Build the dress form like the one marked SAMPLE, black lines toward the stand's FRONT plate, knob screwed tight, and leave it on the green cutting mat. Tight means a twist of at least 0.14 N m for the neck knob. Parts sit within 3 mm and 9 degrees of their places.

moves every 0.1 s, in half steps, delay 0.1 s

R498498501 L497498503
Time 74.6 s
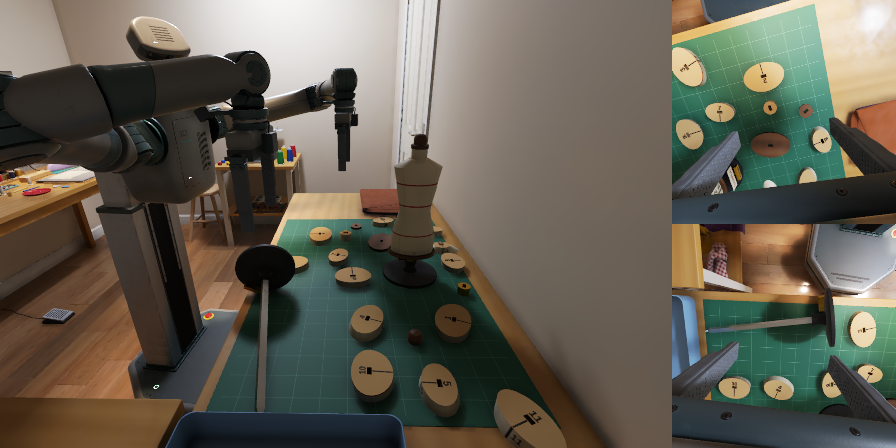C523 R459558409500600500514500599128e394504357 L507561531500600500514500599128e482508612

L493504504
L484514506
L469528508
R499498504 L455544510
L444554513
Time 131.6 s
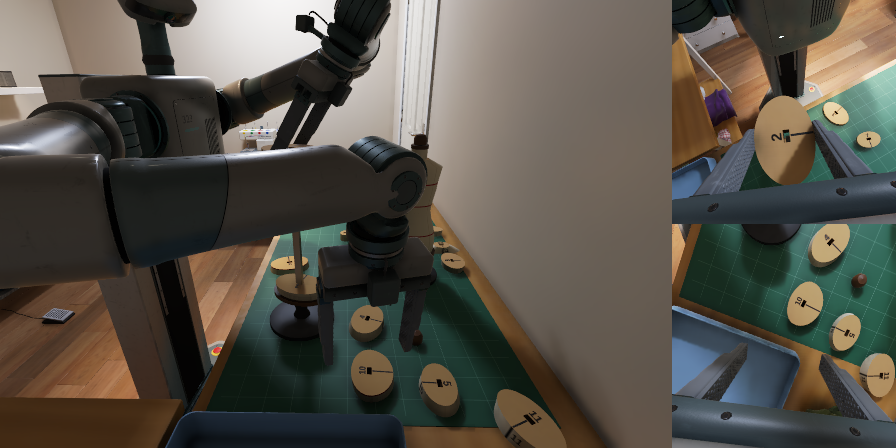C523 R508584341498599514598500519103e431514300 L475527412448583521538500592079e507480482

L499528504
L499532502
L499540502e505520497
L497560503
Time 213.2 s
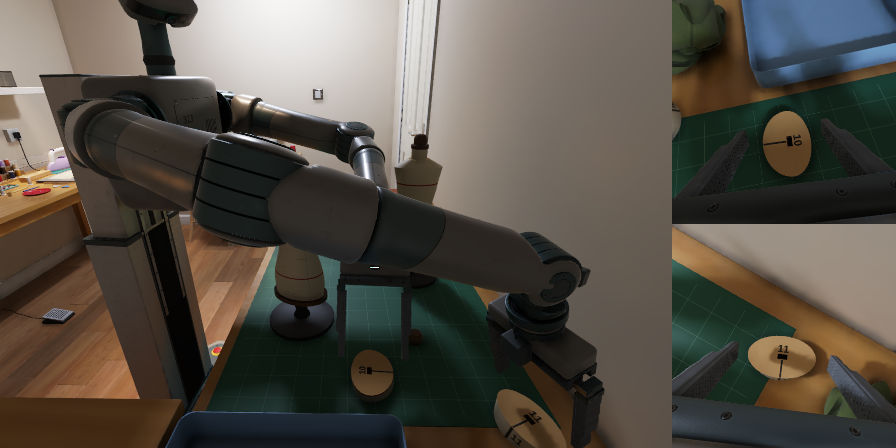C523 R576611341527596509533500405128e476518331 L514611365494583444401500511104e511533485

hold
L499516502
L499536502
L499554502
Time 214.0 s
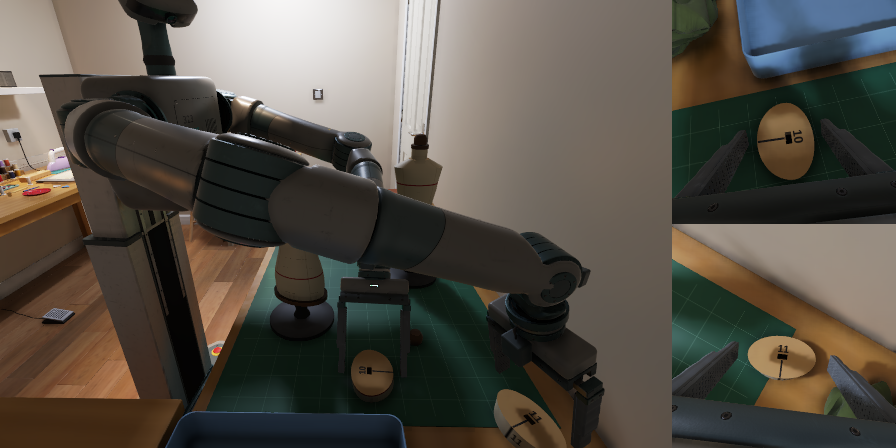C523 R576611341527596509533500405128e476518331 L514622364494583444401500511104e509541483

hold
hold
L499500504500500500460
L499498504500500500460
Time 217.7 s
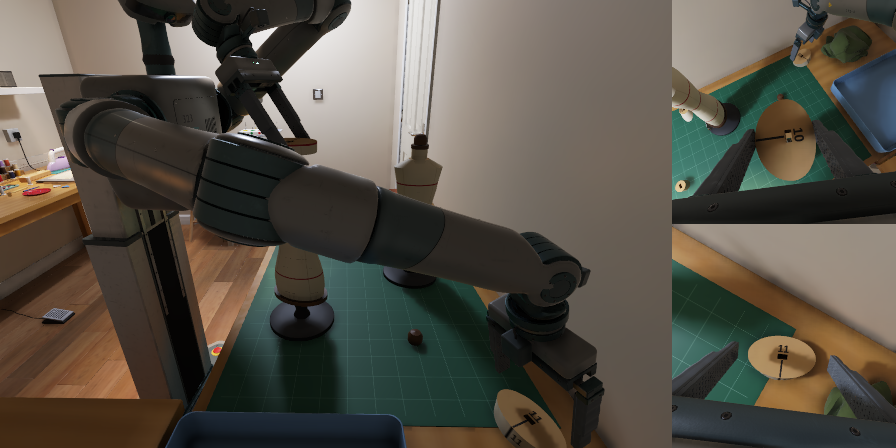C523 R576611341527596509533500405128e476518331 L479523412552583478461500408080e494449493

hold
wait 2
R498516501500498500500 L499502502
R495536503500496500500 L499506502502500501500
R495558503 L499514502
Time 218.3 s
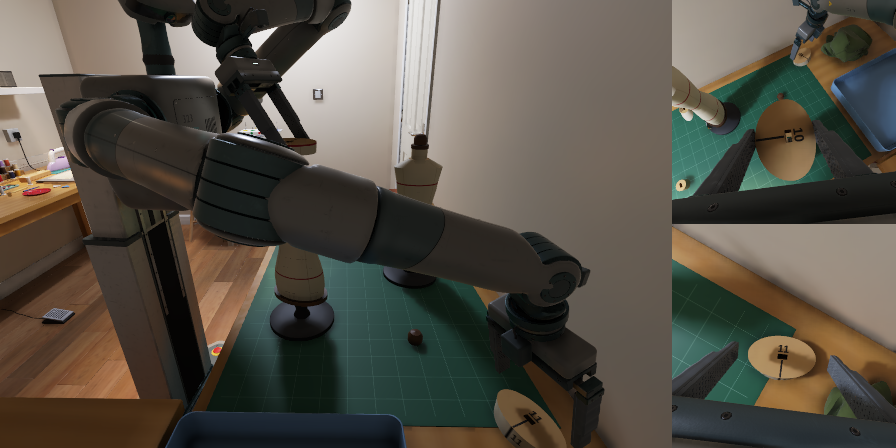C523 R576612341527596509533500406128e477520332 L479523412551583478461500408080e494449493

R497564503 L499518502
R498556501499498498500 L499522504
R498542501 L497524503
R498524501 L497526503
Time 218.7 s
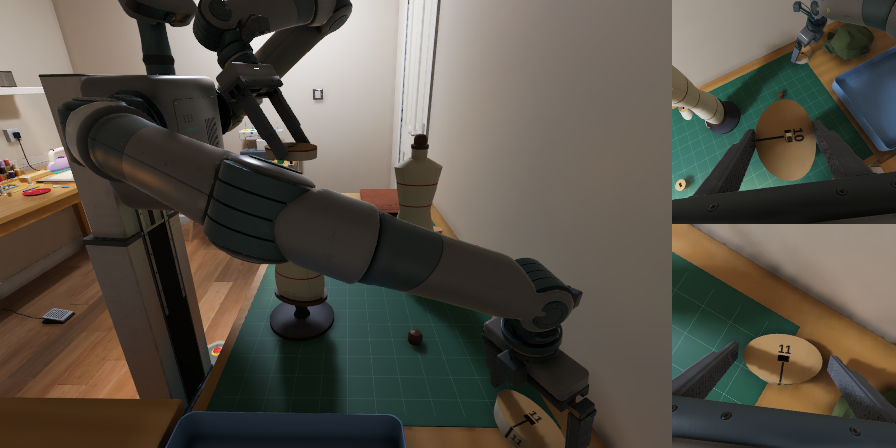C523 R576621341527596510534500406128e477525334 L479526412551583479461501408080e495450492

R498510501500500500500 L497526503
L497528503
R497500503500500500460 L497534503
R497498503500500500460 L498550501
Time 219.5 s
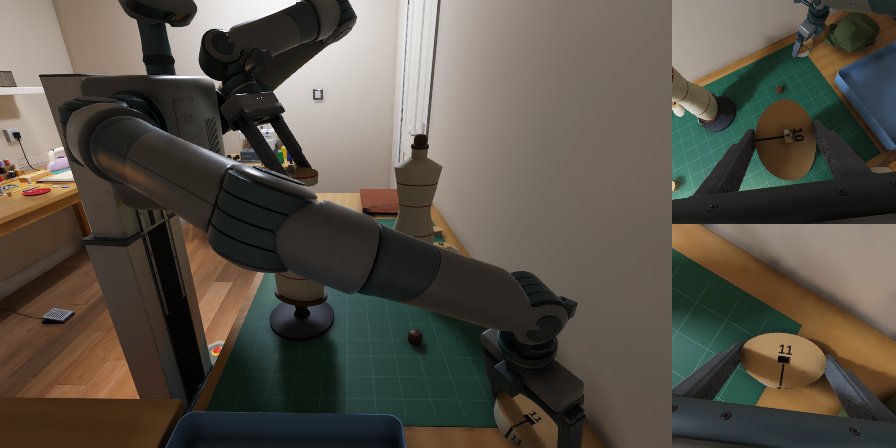C523 R576624341528596510535500406114e478527334 L479540412551583479461501408080e497457487

L497590503
L497568503
L497548503
L497528503
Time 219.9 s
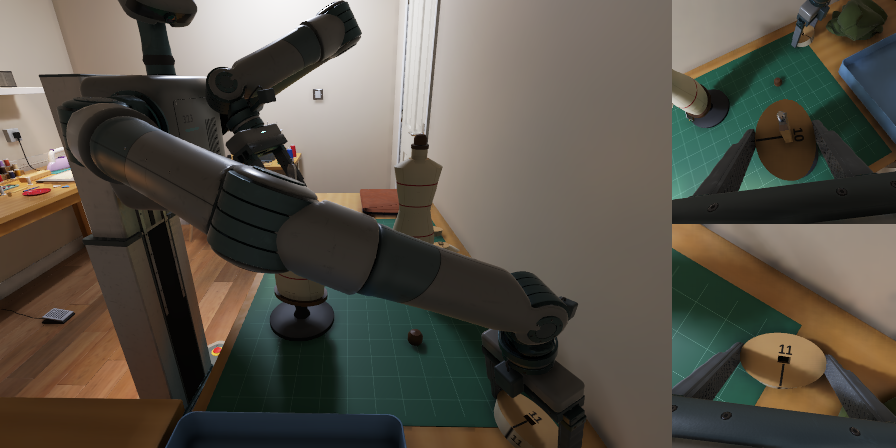C523 R576624341527596510535500406114e477527334 L479555412551583479461501408080e500466481

hold
hold
hold
R497480503 L499500502500500500526
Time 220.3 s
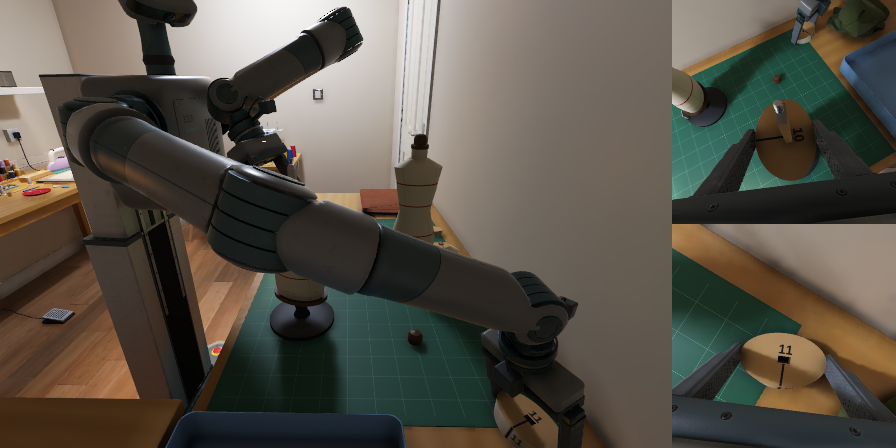C523 R576624341527596510535500406114e477527334 L479558412551583479461500408080e501468480

R497460503500498500500
R494436507500488500500e496462491
R486418513500476500500 L497496503
R475408520500464500500 L485484510
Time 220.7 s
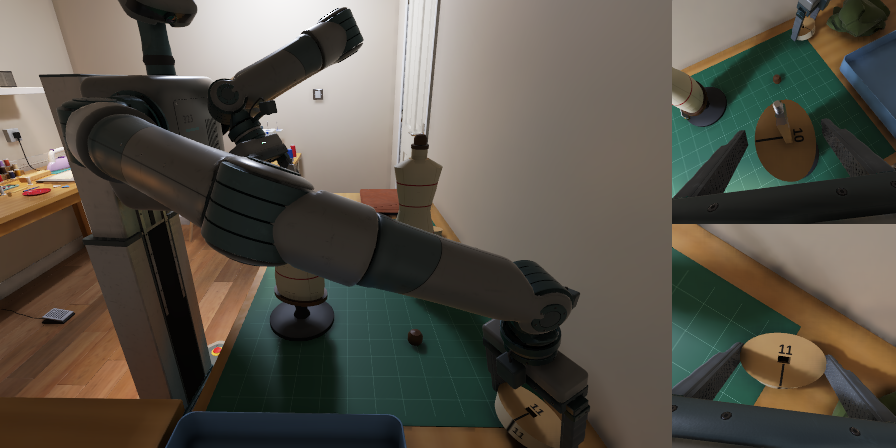C523 R575619341527596511537500407114e477524333 L479559412551583479461501408106e501468480

R464404529500456500500 L472470519
R454408535500450500500 L468452539501506502500
R449412539500448500500 L476438560504512507500
R446418541500446500500 L508438586508518515500e536470635
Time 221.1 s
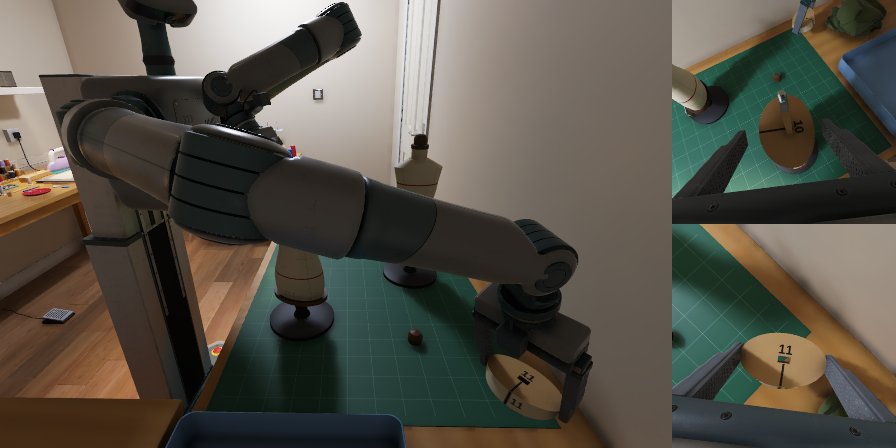C523 R569603345524596518561499421114e471514326 L475553417550584478459501409106e500464484

R446422543500446500500 L540444605511522520505
R446428543499446502500 L566456617513526520500
R446432541501446502500 L578468619513528520507
R446436541501446502500 L584478618515530521500
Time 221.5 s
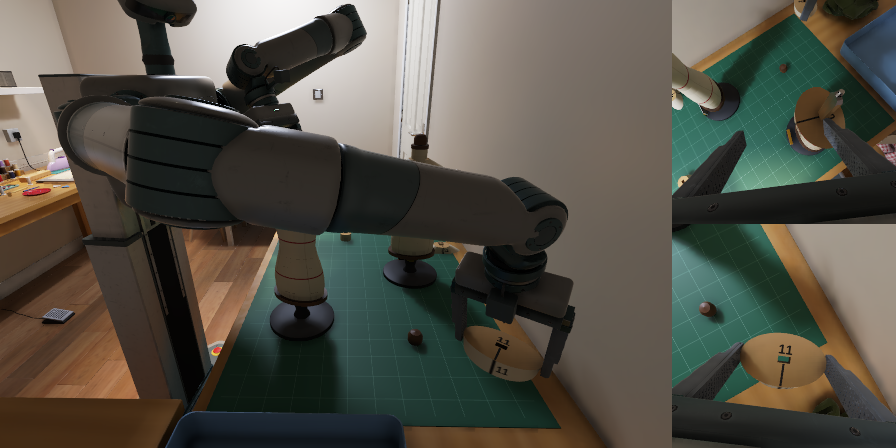C523 R562593351519596523579499439114e467509322 L481546431539589478449501414116e505462505

R447438539502446501500 L587486617515530521506
R446442536500446500500 L591492618517532520500e504562693
R448442537500446500500 L593500619517536520506e491564672
R450444535500448500500 L595506617518538518500
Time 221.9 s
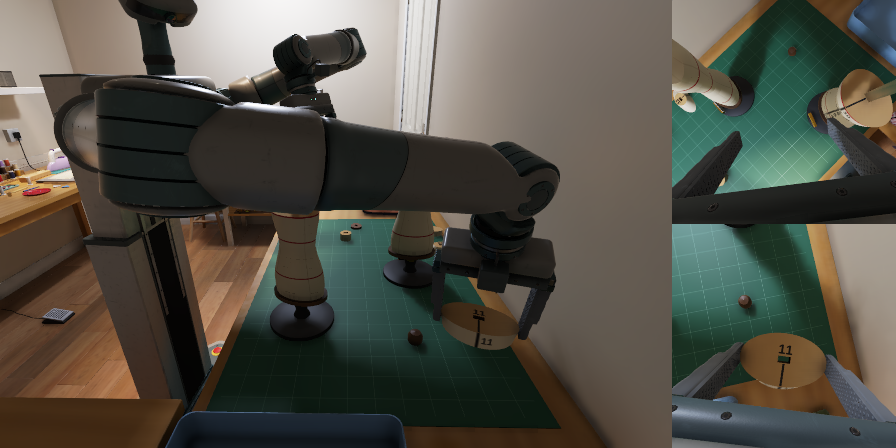C523 R553583356511596527594499465114e464506319 L495543450525595479435500424128e509471539

R451448534501448502500 L597512616518540516500
R453448534501446502500 L600518615519542514500
R453450532499446502500 L601524613518542511500
R453452532499446502500e504480507 L602530609514544508500
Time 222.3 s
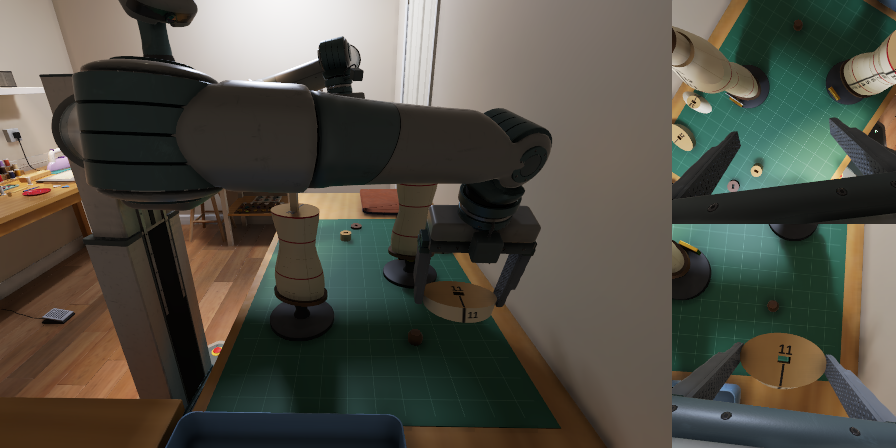C523 R545574362501596530600500497114e462502318 L512546470510598485418500442128e504483565

R453452532500446500500e506478508 L602534607513544504500
R454452530500446500500 L603540605510544503500
R456454529500446500500 L604546601506544500500
R457454527501448502500 L605552597502544499500e481552551
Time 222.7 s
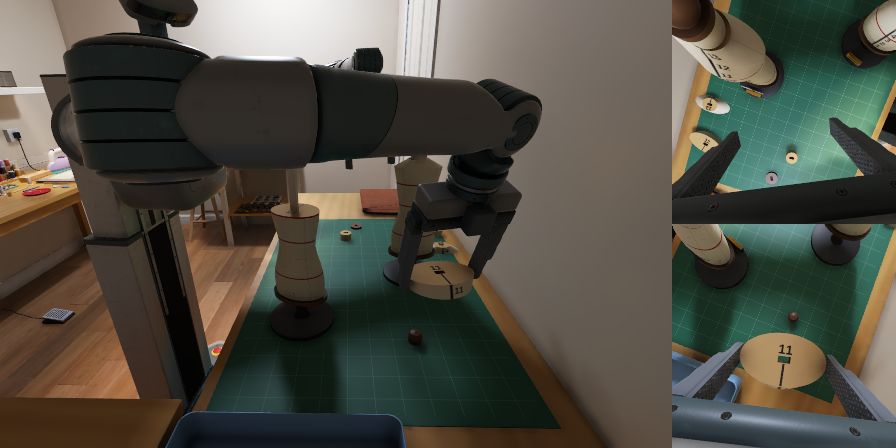C523 R539568366494596529597499523114e462499318 L526551485504599489408500461128e502490574

R459454528501448502500 L604558593499544498500e484550541
R457456527499448502500 L605564589495542496500e486550535
R457456527500446500500 L602568586492540498500
R457456525500446500500 L601574582490538497500
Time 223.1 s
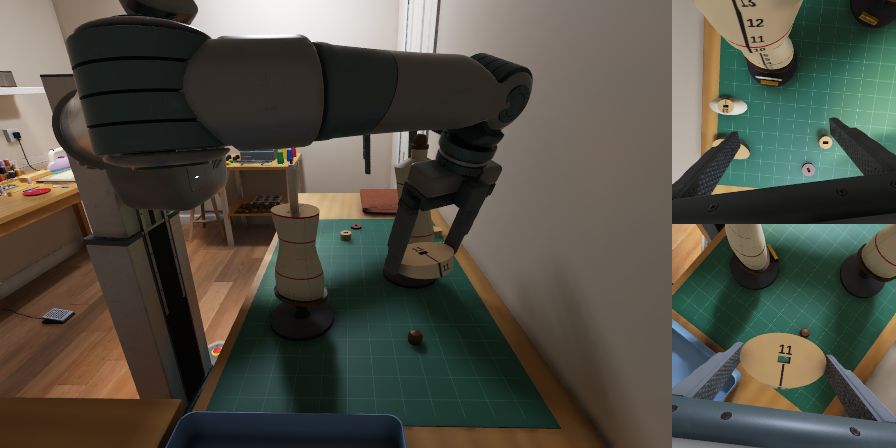C523 R531561370484596525585500553114e463496320 L545562502501599486401499486128e498500583

R459456526500446500500 L600578579490536497500
R459458526499446502500 L597586574488534497500
R459458526499446502500e517476520 L594590571488532499500
R459458526499448502500 L591596566488530499500
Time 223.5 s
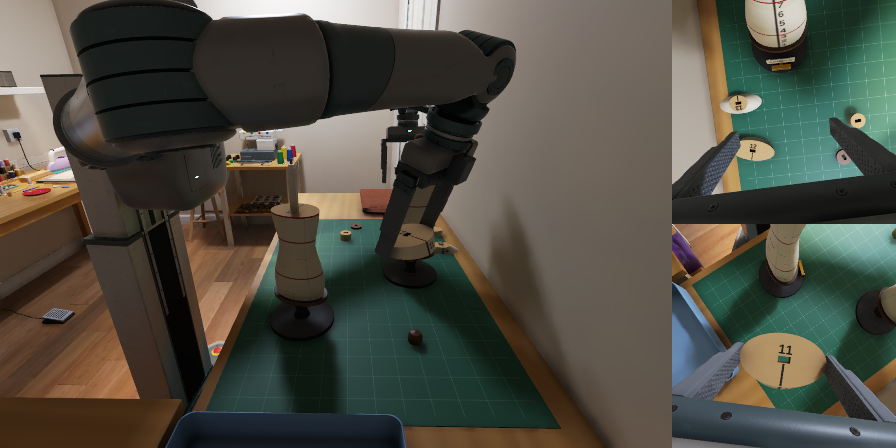C523 R526555374479596520568500573114e464494321 L558573513498598481400499503128e497507585

R460456524500448500500 L588600561488528499500
R460456524500448500500 L582608555488526499500
R460456524500446500500 L577612550488524499500
R460456524499446502500 L569616543492520500500
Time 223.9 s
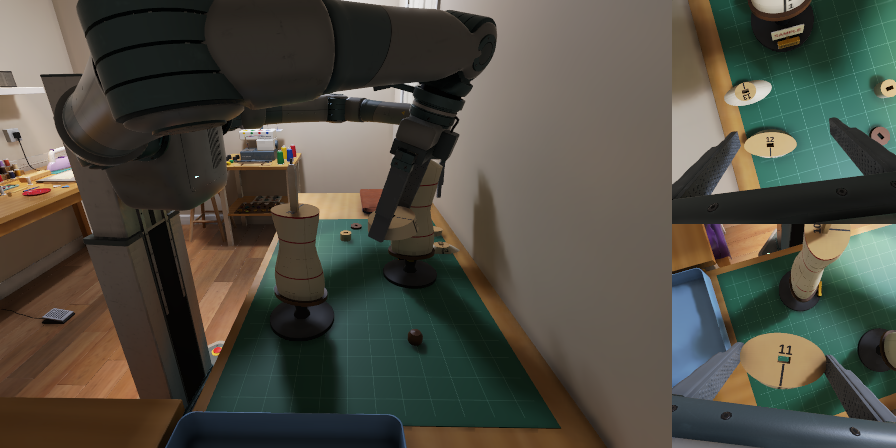C523 R519547378473596512541500591114e465489324 L574592525494596474402499520128e501519580

R459456526499446502500e515474521 L559614534
R459456526499448502500e510458524 L541600522
R459456526500448500500e505448524 L526580512499502498500
R459454528500446500500e500438527 L512548503
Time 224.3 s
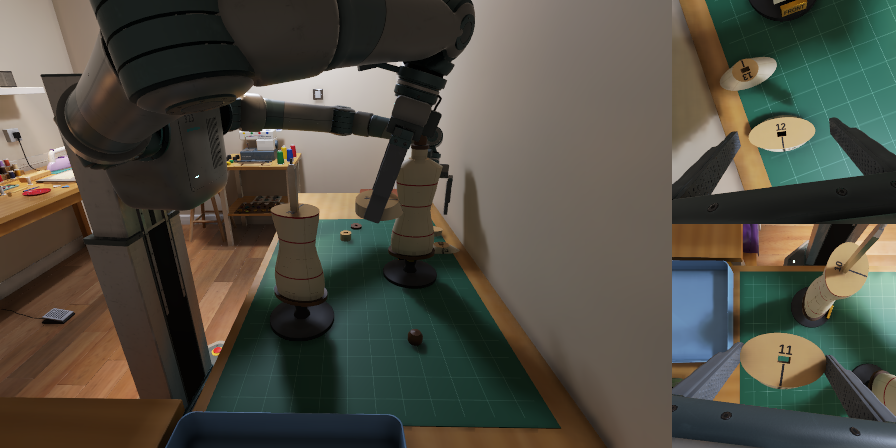C523 R514542381471596504516501599114e466485326 L581607530492596472403499526128e504527572

R459452528500446500500e500442527 L504524501
R458452529500446500500e503452526
R458452529499448502500e507464525 L499500498
R458454531499448502500e508470523
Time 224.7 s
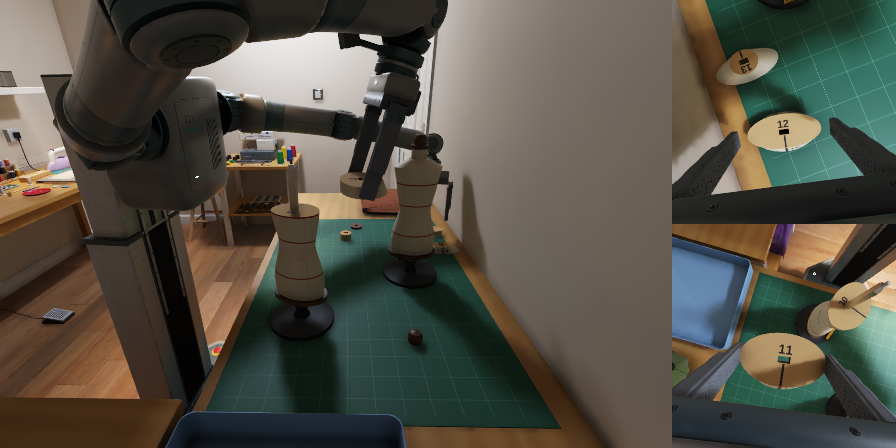C523 R507534386471596494483501599114e465474330 L582612530492596471403500526128e505531569

R457452533499448502500
R454452535500446500500
R454452537502446501500
R451454540502446501500
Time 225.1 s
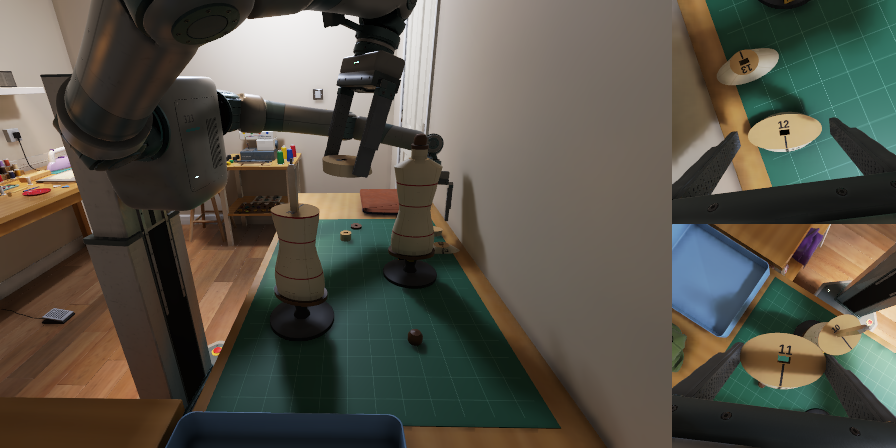C523 R501527391474596487458501591114e466471332 L582612530493596471403500526128e505531569

R448456541500448500500e509472528
R445462546500448500500e509468532
R442468550500448500500e511470532
R438480555499448502500e515476534
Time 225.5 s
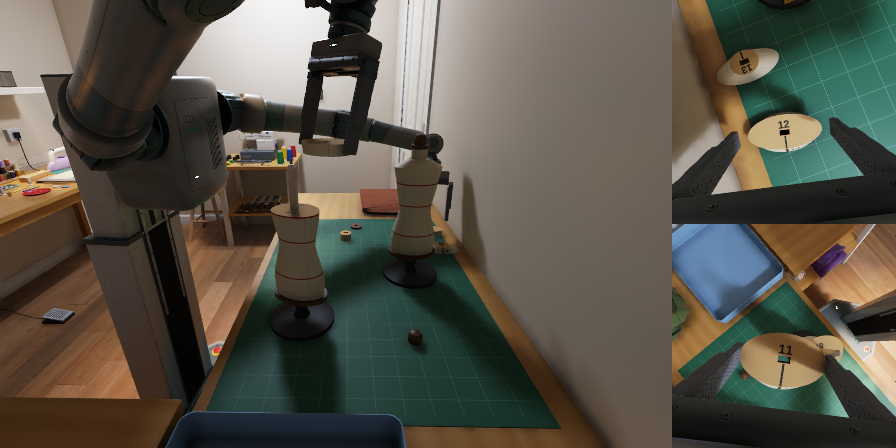C523 R493521397479596480434501575114e466466336 L582612530493596471403500526128e505531569

R436492556499448502500e519482535
R436506556501448502500e523488536
R439518553502452501500
R445524544502462501500
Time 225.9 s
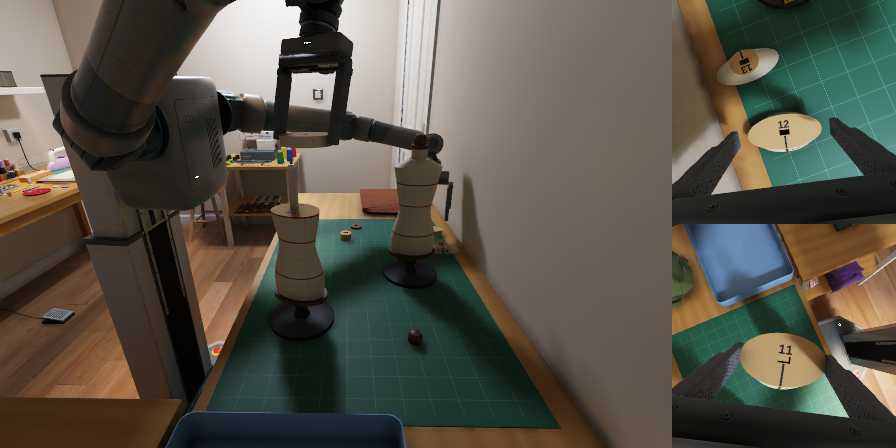C523 R482520407486595474414501550114e469462343 L582612530493596471403500526128e505530569

R457524533502472501500
R471516521
hold
hold
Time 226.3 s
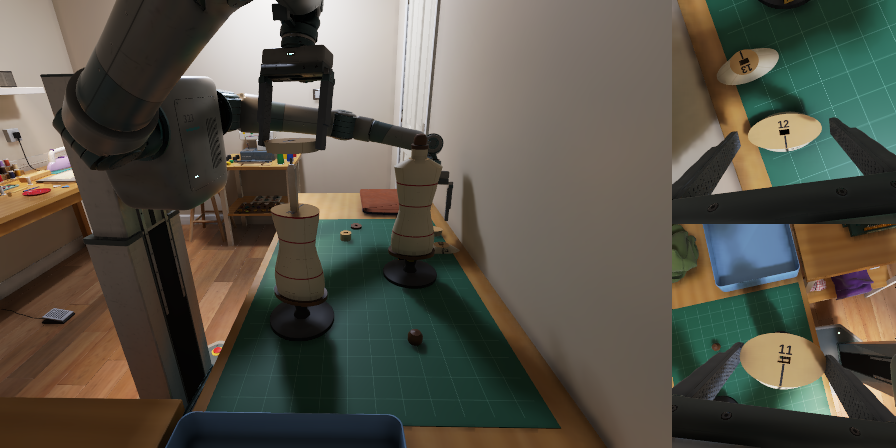C523 R477523411489596473408501540114e471462346 L582612530493596471403500526128e505530569

R496500499500498500500
hold
hold
hold
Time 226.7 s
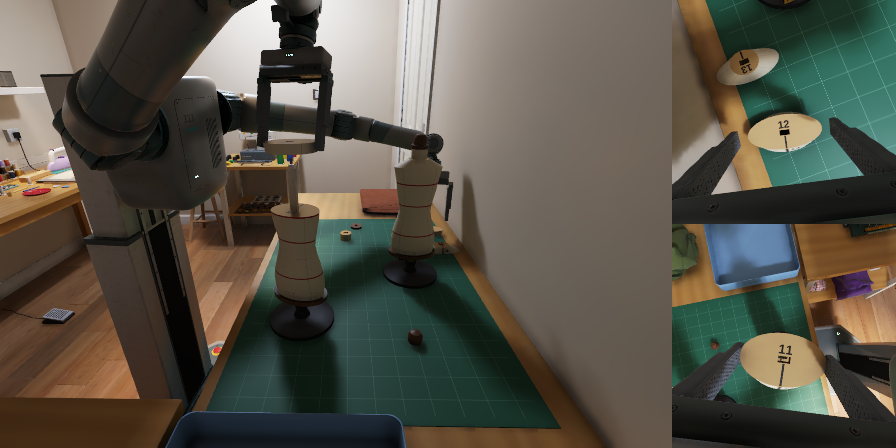C523 R477523411489596473408500539114e471462346 L582612530493596471403500526128e505530569

hold
L497496497
R497500497 L497496495
hold
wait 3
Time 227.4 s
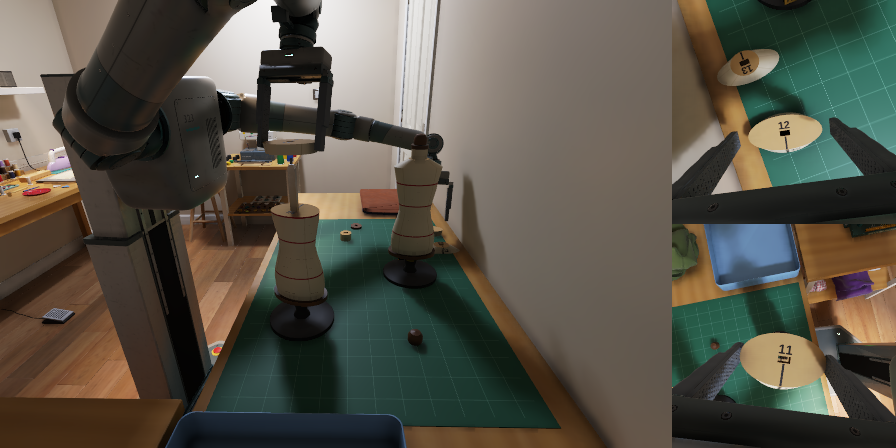C523 R477524411489596473408500539114e471462346 L582612530493596471403500526128e505530569

R496502499503500505500 L498516499
R496506499504500507500 L498534499500502500500
R496512499504500507500 L498554499
R499520498 L498560499
R498524499e507516498 L498552499
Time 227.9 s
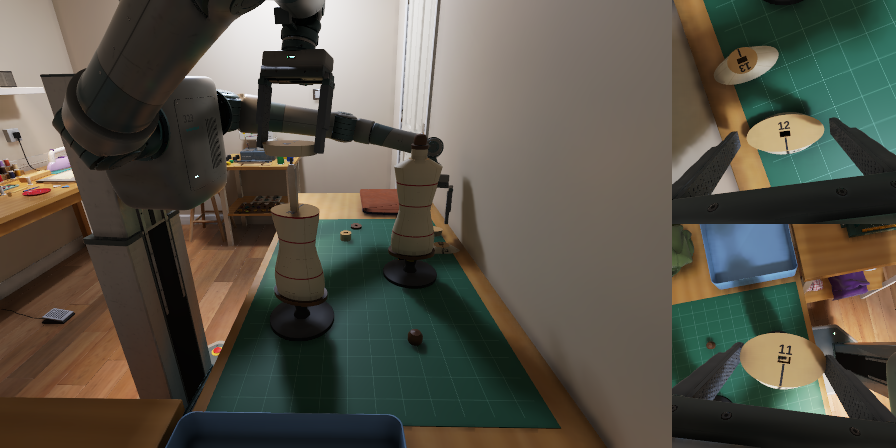C523 R476525411486596474408497539114e472464345 L582616530492595471404500527128e506533567

R496526499e507514498 L498540499
R496528499e507516498 L498522499
R496530499e509518496
R499536498 L496502499
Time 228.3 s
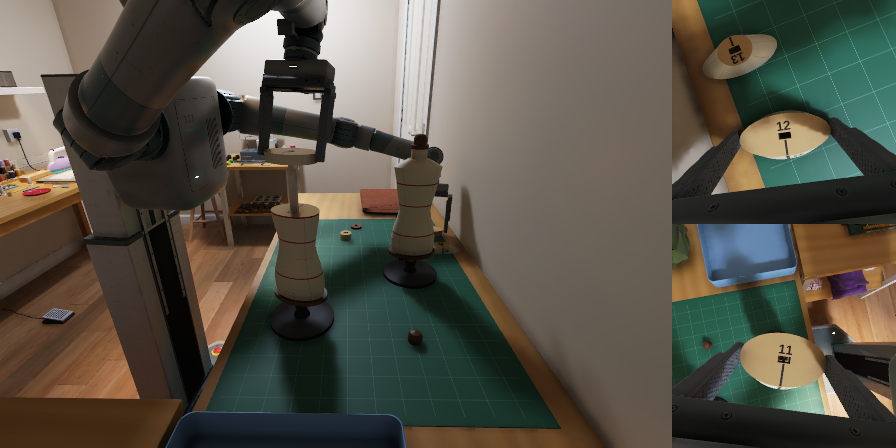C523 R476529411485596474408496539114e473466345 L583624530492595471404500527128e506537564

R498544499 L496500499500500500460
R496564499 L496500499500500500460
R496584499e524552495 L496498499500500500490
R497594497e526558497 L496498499500500500490
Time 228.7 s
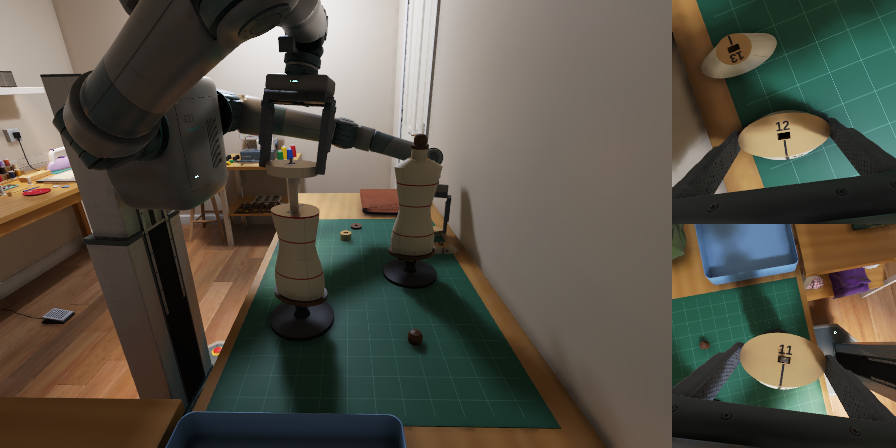C523 R477536411485596474408496539114e475470344 L583624530492595471404500527122e506537564

R497592497e524556497 L496498499500500500490
R497574497e521550500
R497554497e515536500
R497532497
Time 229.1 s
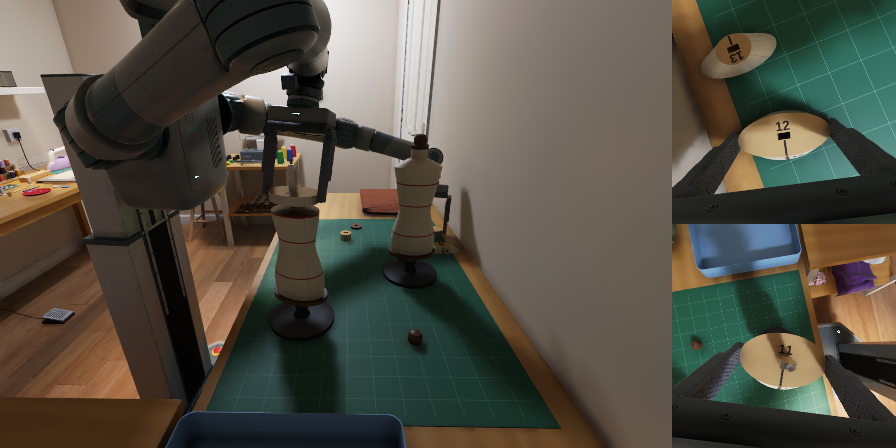C523 R477550411485596475408496539114e479478344 L583624530492595471404500527122e506537564

hold
hold
hold
hold
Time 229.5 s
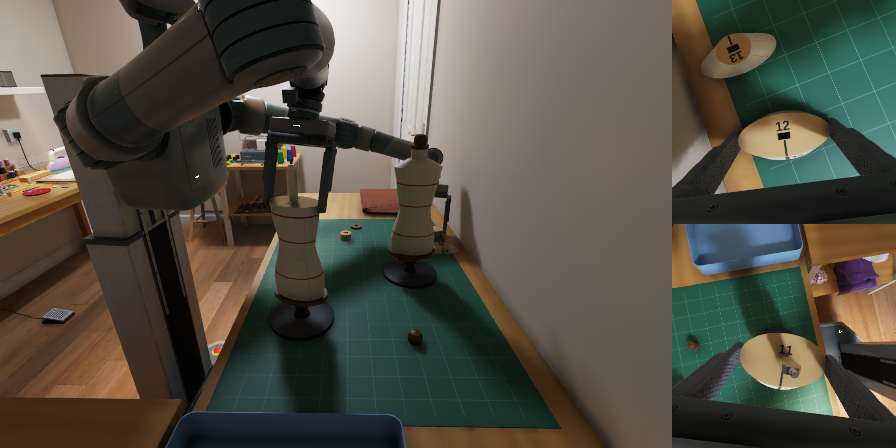C523 R477554411485596475408496539114e480480344 L582624530492595471404500527122e506537564

R497500497500500500514 L498480499
L494460498
L485428496
R498496501 L465404492
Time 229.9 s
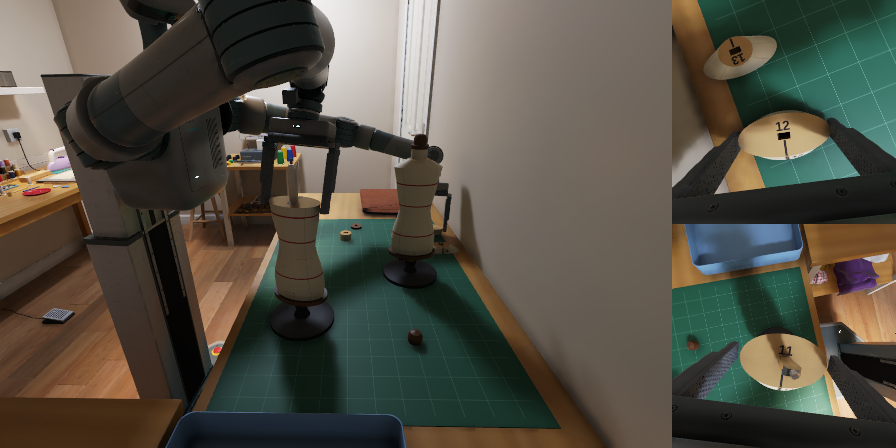C523 R477554411485596475408496539128e480481344 L582620530492595471404500527122e506535567

R500480506 L438392484501500498500e470436581
R508462515500502500500 L409392476502502499500
R531446524502508499500 L389398466
R559440528503518497500 L377406456
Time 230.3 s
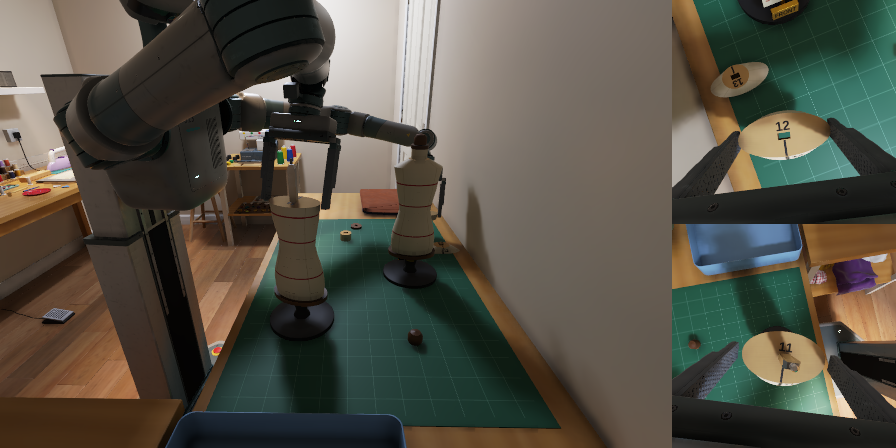C523 R478550413485596475408496540128e480478346 L571604526494596473404501527122e499525581

R592460519506528495500e505492512 L375412449501502502500
R617490505509534492481e507512504 L375416443501504502500
R629526487509540490500e507534490 L377418437
R630552475510544488471e508550481 L378418431502504501500
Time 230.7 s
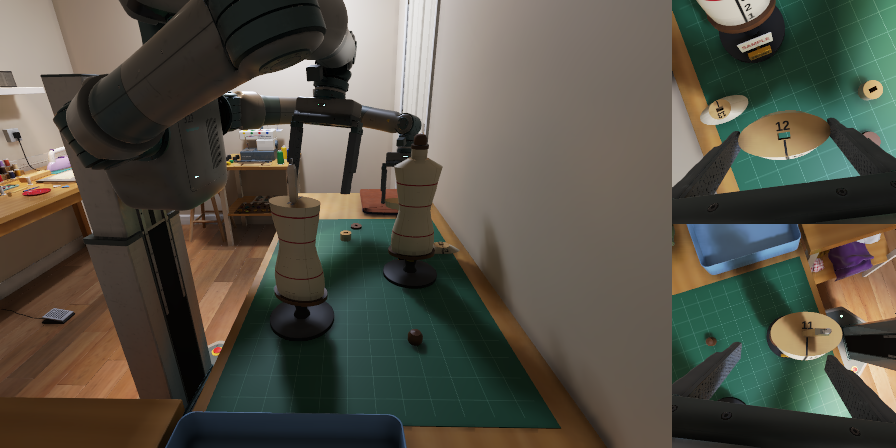C523 R492546416484597480415496552109e480477347 L555592519493596474404501528122e494519589

R621572464510546488500e505558476 L382416426502504501500
R612586460508548486482 L385416423502504501500
R601596454509550484500 L390416420502504501500
R593602452507550483481 L394414415502506501500
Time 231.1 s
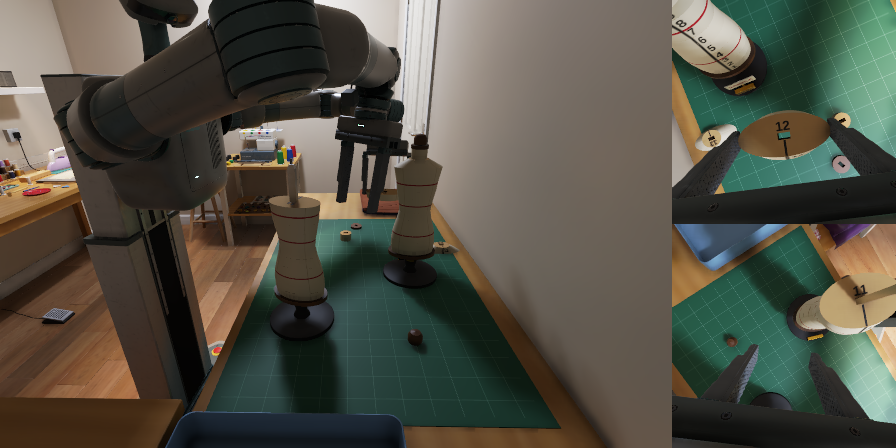C523 R511557412485598489430497572073e481485344 L537579507494597475404501530122e491514592

R586610448507550483500 L397414412
R581616444505548483500e495570474 L400412406501506502500e534448454
R575622443504546485500e495570476 L405412404
R569624443503542484500 L410412401499506502500
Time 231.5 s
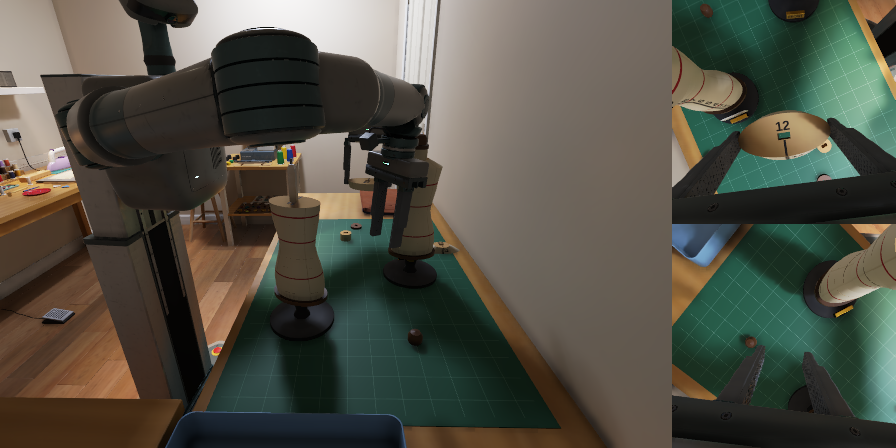C523 R527576404491600497454499589054e481498339 L520564491493597476405501532122e496504586

R562628443502540486500 L413412398
R556630445502536486500 L416412396498504501500
R546630449501530488500 L421412394498504501500
R538624457501524490500 L426412391498504501500
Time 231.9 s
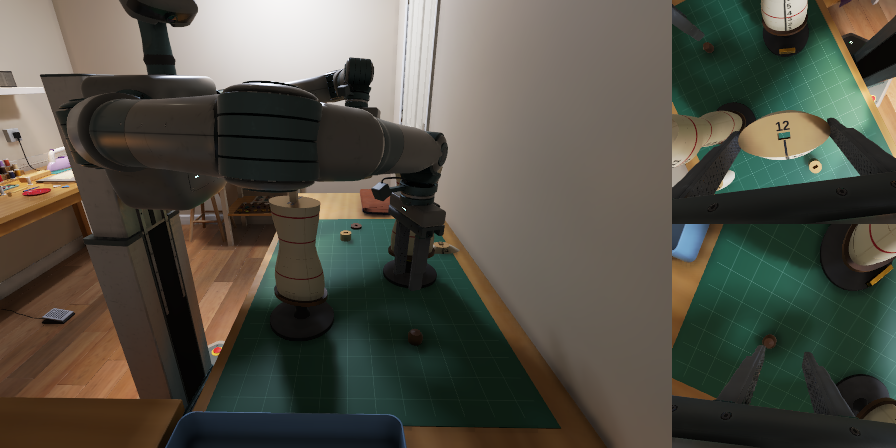C523 R536594396496600499471500596054e480507337 L509552476492597476406501534122e501497577

R524606467 L427414387497504503500e536436392
R514582479499508496500 L431414386497504503500e529432386
R505552489 L434416383496504501500e524434382
L435418379496504501500e517432378
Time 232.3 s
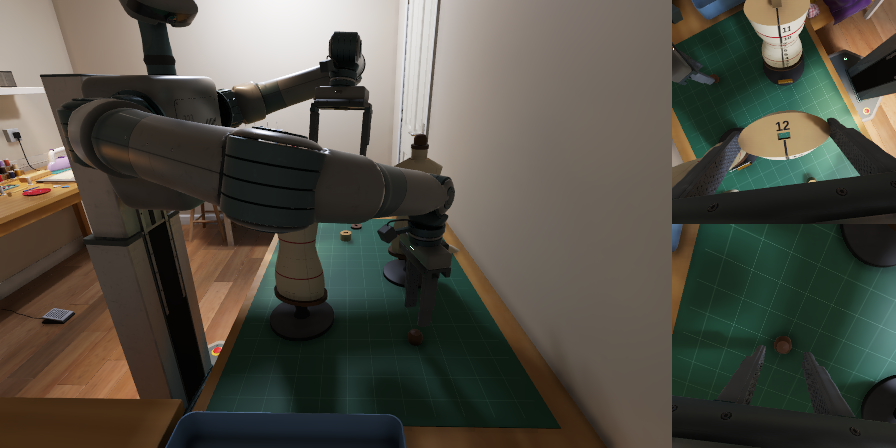C523 R540610391499600500480500598054e480517336 L499539458490597476407500536122e507487561

L436424377496504501500
L439428374
L437436371496502501500
L436446369496502501500
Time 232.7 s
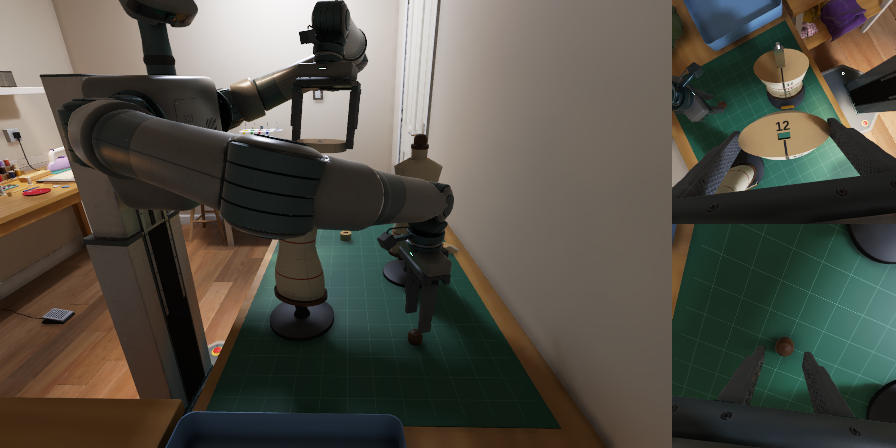C523 R541612391500600499480501598054e480519336 L490527438490596474407500538122e510476541

L435464373
L435482381498502501500
L442500406e488484399
L453510432
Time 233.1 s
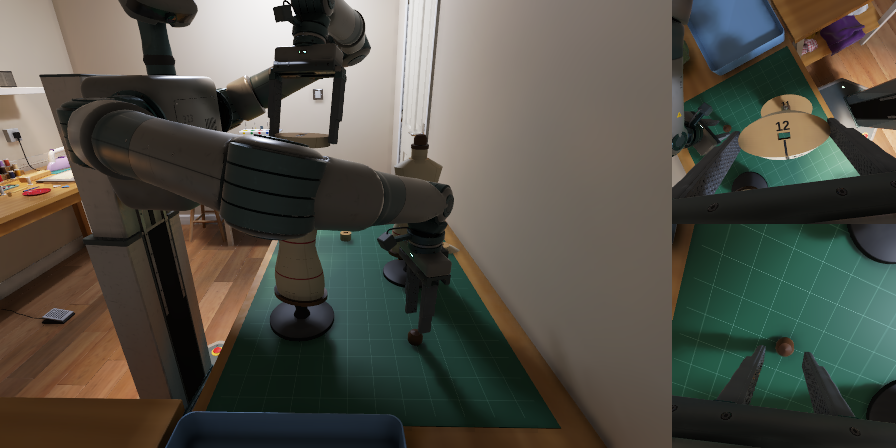C523 R541612391500600500480500598054e480519336 L481522418489596474408500539122e510469519

L469512462
hold
hold
hold
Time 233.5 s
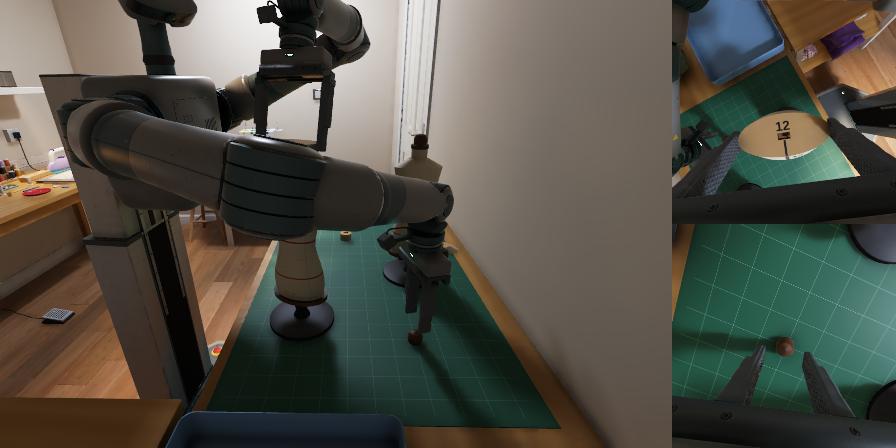C523 R541612391500600500480500598054e480519336 L476524411489596473408500539122e508467510

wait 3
L497498503
R499496504 L498498508
hold
hold
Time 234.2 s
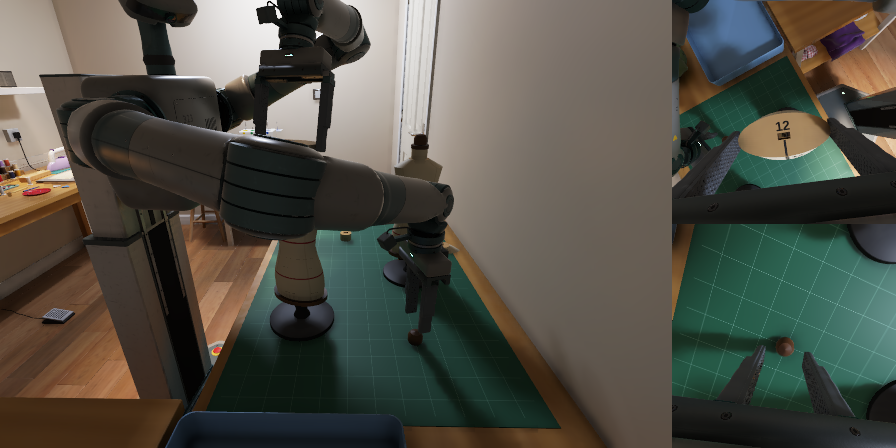C523 R541612391500600500480500598054e480519336 L476524411489596473408500539122e508467509

hold
R499498504
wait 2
L499502504
L499506502
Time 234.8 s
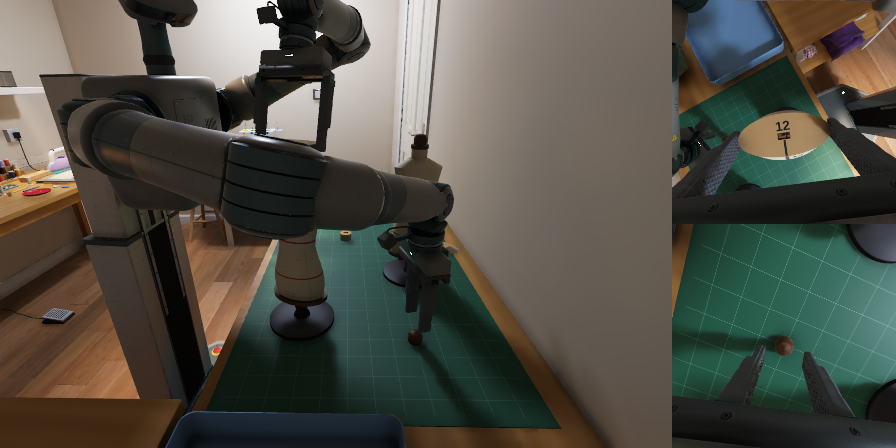C523 R541612391500600500480500598054e480519337 L476524411489596473408500539122e508467510

L499512502501500502500
L498518501
L498522501
L497524503500500500500
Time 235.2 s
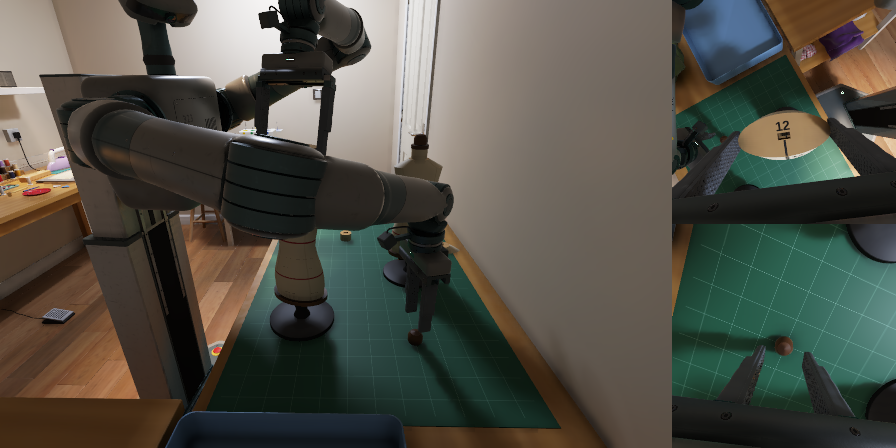C523 R541612391500600500480500598054e480519337 L476526411488596474408499539122e509469510

L499526504
L499526504
L499528504
L498534501
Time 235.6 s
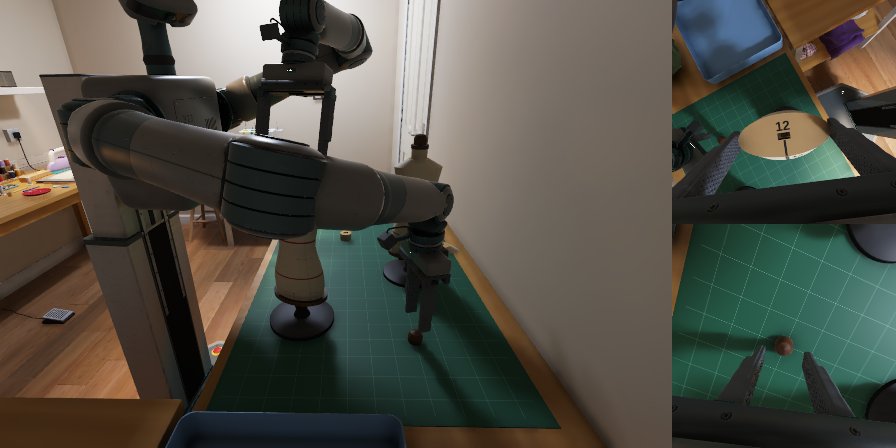C523 R541612391500600500480500598054e480519337 L476531411488596474408499539122e510471509

L498548501
L497564503
L497574503
L498574501
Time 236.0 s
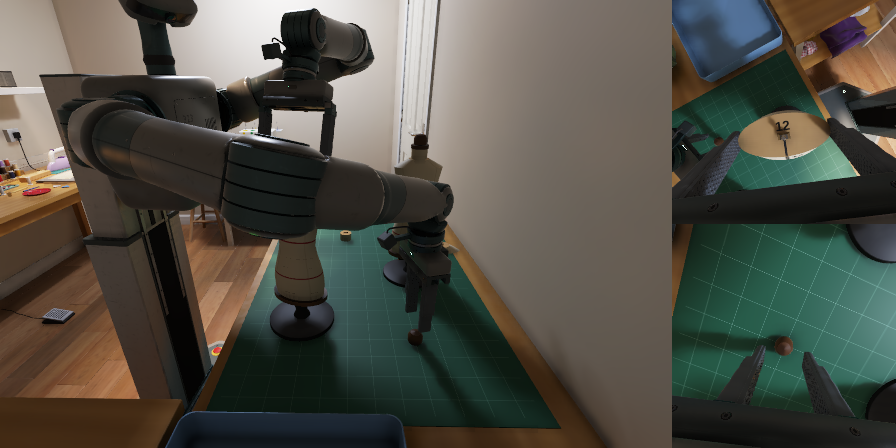C523 R541612391500600500480500598054e480519337 L477538411488596474408499539122e511475509

L498562501
L499546502e508524500
L497526503
L497512503
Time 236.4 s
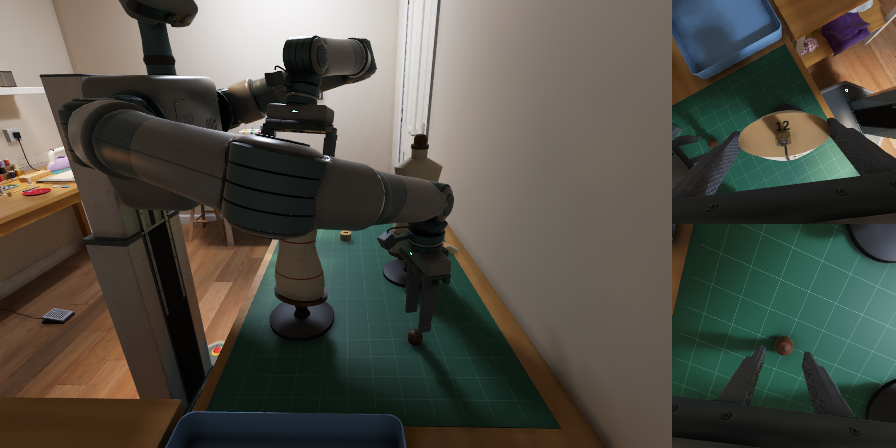C523 R541612391500600500480500598054e480519337 L477548411487596474408499539122e513481508

hold
hold
L497500503500500500510
hold
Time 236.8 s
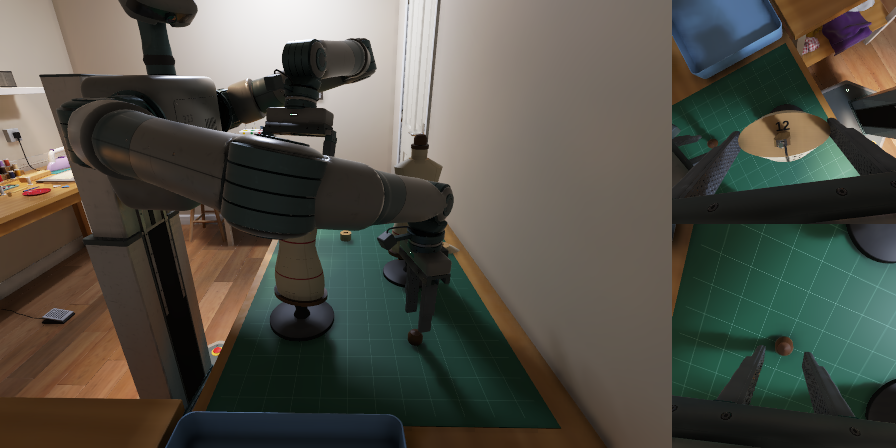C523 R541612391500600500480500598054e480519337 L476549411488596473408499539122e513481508

hold
hold
L499496504
L502480509
L506462521
